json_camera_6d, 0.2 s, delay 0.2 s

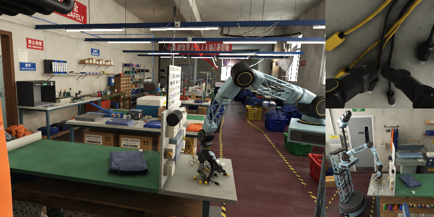R 295 453 1539, 3 100 -1, 92 -3 39, 4, tips 0 -16 176, 30 124 157, 0 12 178, -30 124 157. Base. Camera 702, 3 -99 -15
{"arm": {"position": [0.295, 0.453, 1.539], "rotation": [-0.394, 0.019, 0.919, 0.919, -0.026, 0.394], "gripper": 0.004, "thumb": [0.000, -0.016, 0.176], "index": [0.030, 0.124, 0.157], "middle": [0.000, 0.012, 0.178], "ring": [-0.030, 0.124, 0.157]}, "base": [0.000, 0.000, 0.000]}

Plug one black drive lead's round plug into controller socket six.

{"arm": {"position": [0.314, 0.453, 1.544], "rotation": [-0.393, 0.019, 0.919, 0.919, -0.028, 0.393], "gripper": 0.004, "thumb": [0.000, -0.014, 0.175], "index": [0.030, 0.125, 0.157], "middle": [0.000, 0.012, 0.178], "ring": [-0.030, 0.125, 0.157]}, "base": [0.000, 0.000, 0.000]}
